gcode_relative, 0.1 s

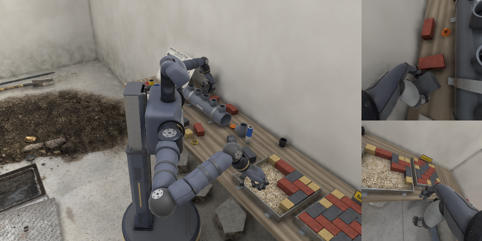R 409 -379 1009, 0 0 -100, 100 -1 0, 54, tips 15 12 124, 24 81 126, 6 81 125, -10 40 66, -22 39 59. L 316 751 857, -28 9 -96, -91 28 29, 44, tips 15 -17 124, 24 -76 126, 6 -76 126, -10 -41 57, -22 -42 51. Base. Camera 105 -1173 1875, 1 83 -56, 100 1 2

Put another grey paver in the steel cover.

T1 G91 G1 X0.0 Y0.0 Z0.0 A0.0 B0.0 C0.0 S53.5
T2 G91 G1 X7.7 Y-19.5 Z11.6 A0.1 B0.0 C-1.1 S29.1
T2 M100 (thumb) 0.0 1.1 0.0
T2 M100 (index) -0.7 -0.9 0.0
T2 M100 (middle) 0.9 -1.0 0.0
